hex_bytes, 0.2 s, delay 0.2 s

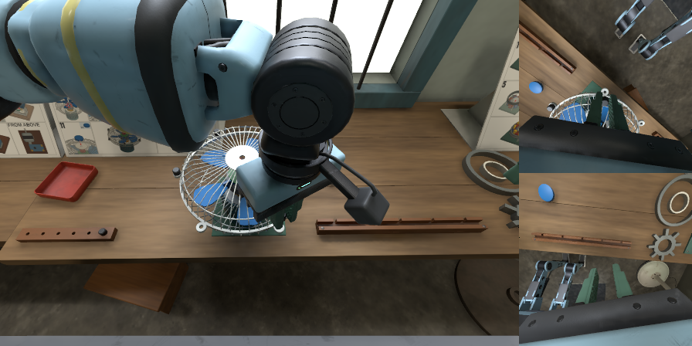R 386 265 210, 0 100 0, 94 0 33, 27. L 35 306 159, 1 100 -1, -87 0 -50, 13. Base. Head 0 52. Camera 1261, 0 79 62, 100 0 0

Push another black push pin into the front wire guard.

800800800800800800C247FB7FD885800800800FFF800800800800800
